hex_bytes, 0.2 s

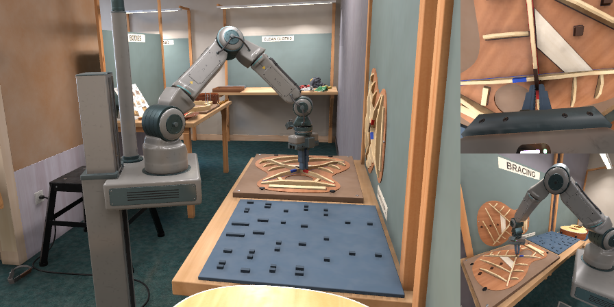R 263 431 1527, 2 100 -2, 84 -1 55, 7. Base. Camera 482, -1 24 97, 100 3 0

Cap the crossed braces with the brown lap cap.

800800800800800800FFF800800800
